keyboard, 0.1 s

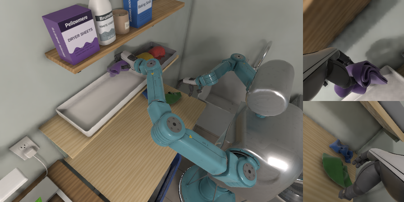R 246 787 795, -12 99 8, -71 -14 69, 79, tips 15 0 125, 21 94 126, 4 94 126. L -142 511 698, -55 74 38, 62 67 -42, 9, tips 6 -36 123, 21 -56 124, 5 -63 127. Base. Camera 1787, 2 75 66, 100 -3 0

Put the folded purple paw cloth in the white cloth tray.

L> a4 f4 w3 x9
